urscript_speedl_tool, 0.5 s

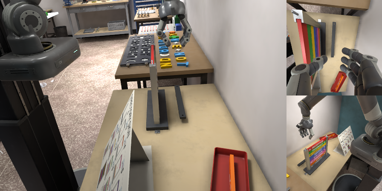R 119 282 997, 8 100 -1, 100 -8 -3, 42, tips 0 -33 175, 30 32 178, 0 32 178, -30 31 178. Base. Camera 623, -5 48 88, 100 9 0

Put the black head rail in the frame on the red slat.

speedl(in_tool([0.004, -0.003, 0.276, 0.05, 0.01, 0.02]), a=5)
rq_move(185)
set_thumb([0.000, 0.000, 0.000])
set_index([0.000, 0.000, 0.000])
set_middle([0.000, 0.000, 0.000])
set_ring([0.000, 0.000, 0.000])
set_base([0.000, 0.000, 0.000])
